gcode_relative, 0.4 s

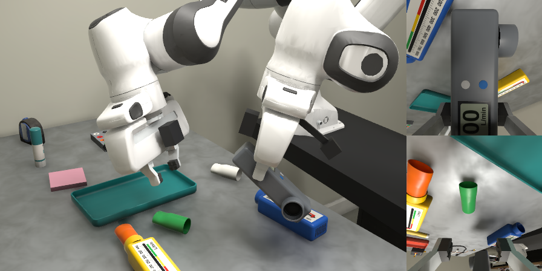R 690 63 112, -22 28 -93, -77 -63 0, 52. L 566 183 147, 29 -6 -96, 59 80 13, 46. Camera 926 723 462, -40 -84 -38, -90 43 0

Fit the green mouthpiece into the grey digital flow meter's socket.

T1 G91 G1 X4.3 Y8.9 Z-30.8 A0.2 B0.9 C-1.5 S52.0
T2 G91 G1 X-7.4 Y3.2 Z7.2 A13.2 B-1.0 C-23.3 S35.7
